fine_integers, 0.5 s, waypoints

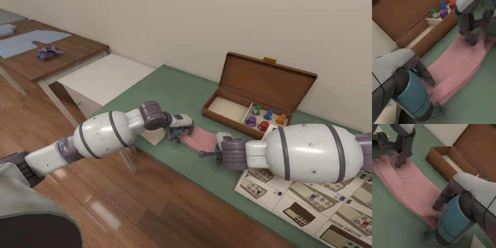R 575 27 27, 5 1 -100, 98 20 5, 31, tips 21 22 154, 22 92 157, 9 54 89. L 603 210 29, 5 -3 -100, -88 46 -6, 32, tips 22 -23 154, 22 -95 156, 9 -54 90. Base. Head 22 49. Camera 182 29 652, 61 25 -76, 38 -93 0
57547,2733,2730,19611,24124,572,3099,2117,2156,15386,2181,9185,15655,861,5405,8869,60347,21005,2872,-16126,26638,-833,3161,2160,-2253,15415,2202,-9460,15593,893,-5449,9004,0,0,0,3853,8586

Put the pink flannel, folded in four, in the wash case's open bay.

54877,2116,2766,19614,24124,569,4347,2120,1361,15259,2127,10222,15427,859,5475,9331,57912,22244,2801,-16126,26647,-841,4276,2149,-1399,15309,2154,-10190,15435,892,-5411,9323,0,-2,2,3850,8587
